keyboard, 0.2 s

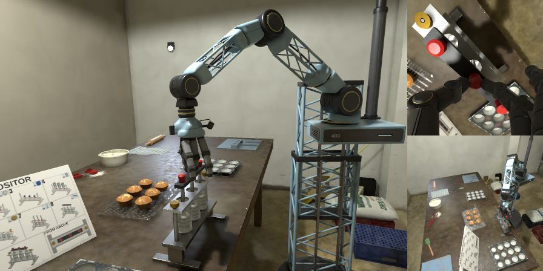R -57 290 892, 2 100 -4, 42 -5 -91, 19, tips 0 -22 175, 30 94 176, 0 20 178, -30 94 176. Base. Camera 566, -1 20 98, 100 3 0

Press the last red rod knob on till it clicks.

> z3 thumb 0 -10 3 middle 0 13 4
